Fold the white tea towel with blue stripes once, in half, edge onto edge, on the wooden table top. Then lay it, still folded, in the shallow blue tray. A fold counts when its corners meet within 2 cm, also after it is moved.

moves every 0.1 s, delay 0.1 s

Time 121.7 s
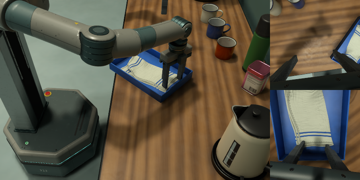C545 R540704467498600499580502560073e473620418 L533660551500600500493500400128e489607622

R490478507500504500490
R481474512500509500460
R473476517500512499460
R465483521500516499466e495488490
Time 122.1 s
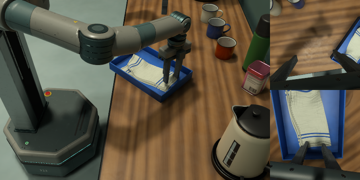C545 R537699468498600499583502556034e472617417 L534660550500600500493500400128e489606622

R460490524500519499500e495491491
R456496526501520500500e496496492
R455498527501521500500e496498494
R455499526501521500500
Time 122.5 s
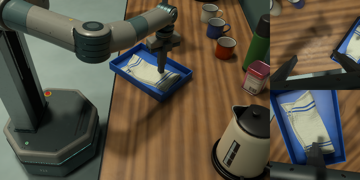C545 R526695475500600499592501540000e470614413 L534660550500600500493500400128e489606622

R458501525501520500500
R464509522500517500500
R471518518500513500500
R479522513500509500500
